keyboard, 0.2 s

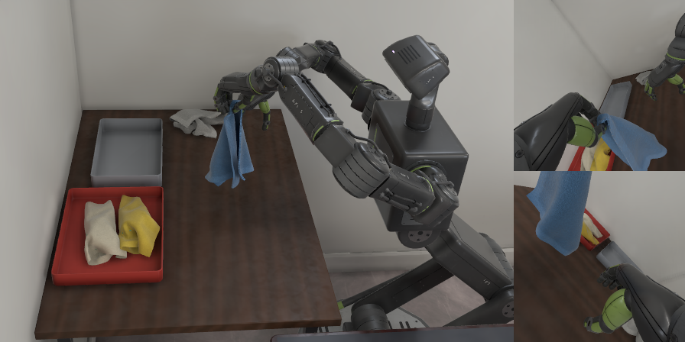R 37 970 1651, -1 100 1, -95 -1 -32, 69, tips 15 5 124, 21 89 125, 4 89 126, -13 90 121, -27 91 108. L -13 783 1421, -18 97 19, 71 26 -66, 0, tips 18 -45 121, 18 -62 126, 4 -57 125, -13 -53 122, -27 -55 109. Base. Camera 1935, 3 56 83, 100 -6 0

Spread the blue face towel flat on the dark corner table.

-
